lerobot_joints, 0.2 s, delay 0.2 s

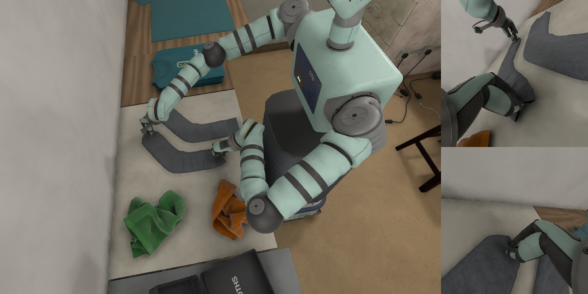R joints 77 19 -67 48 65 -90 134, 670 -100 845, 11 19 -97, 60 -80 -9, 0, tips 13 34 103, 14 47 104, 5 38 55. L joints 69 43 -88 128 51 -105 134, 396 61 845, 9 -1 -100, -99 12 -9, 0, tips 14 -33 103, 15 -45 104, 6 -38 53. Torso joints 249. Base. Camera 426 501 1648, -4 -51 -86, -98 17 -5
{"right_j1.pos": 76.9, "right_j2.pos": 18.8, "right_j3.pos": -67.2, "right_j4.pos": 47.8, "right_j5.pos": 65.4, "right_j6.pos": -90.2, "right_j7.pos": 134.4, "right_grip.pos": 0, "right_thumb_x.pos": 13.4, "right_thumb_y.pos": 33.5, "right_thumb_z.pos": 103.3, "right_index_x.pos": 13.7, "right_index_y.pos": 46.7, "right_index_z.pos": 103.9, "right_middle_x.pos": 5.3, "right_middle_y.pos": 37.6, "right_middle_z.pos": 54.6, "left_j1.pos": 68.8, "left_j2.pos": 42.5, "left_j3.pos": -88.4, "left_j4.pos": 128.2, "left_j5.pos": 51.1, "left_j6.pos": -105.1, "left_j7.pos": 133.8, "left_grip.pos": 0, "left_thumb_x.pos": 13.9, "left_thumb_y.pos": -32.7, "left_thumb_z.pos": 103.0, "left_index_x.pos": 15.3, "left_index_y.pos": -44.8, "left_index_z.pos": 103.8, "left_middle_x.pos": 5.8, "left_middle_y.pos": -37.5, "left_middle_z.pos": 52.6, "t1.pos": 248.8, "forward.pos": 0.0, "left.pos": 0.0, "turn_left.pos": 0.0}

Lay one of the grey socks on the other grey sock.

{"right_j1.pos": 79.9, "right_j2.pos": 23.5, "right_j3.pos": -66.3, "right_j4.pos": 55.4, "right_j5.pos": 71.5, "right_j6.pos": -97.9, "right_j7.pos": 137.7, "right_grip.pos": 0, "right_thumb_x.pos": 13.5, "right_thumb_y.pos": 34.0, "right_thumb_z.pos": 103.5, "right_index_x.pos": 13.9, "right_index_y.pos": 44.9, "right_index_z.pos": 103.3, "right_middle_x.pos": 5.3, "right_middle_y.pos": 37.6, "right_middle_z.pos": 54.8, "left_j1.pos": 73.9, "left_j2.pos": 43.9, "left_j3.pos": -84.3, "left_j4.pos": 133.2, "left_j5.pos": 61.6, "left_j6.pos": -111.1, "left_j7.pos": 136.5, "left_grip.pos": 0, "left_thumb_x.pos": 14.3, "left_thumb_y.pos": -41.4, "left_thumb_z.pos": 99.8, "left_index_x.pos": 16.0, "left_index_y.pos": -36.8, "left_index_z.pos": 100.6, "left_middle_x.pos": 5.8, "left_middle_y.pos": -37.6, "left_middle_z.pos": 52.6, "t1.pos": 248.6, "forward.pos": -0.1, "left.pos": 0.0, "turn_left.pos": 0.0}
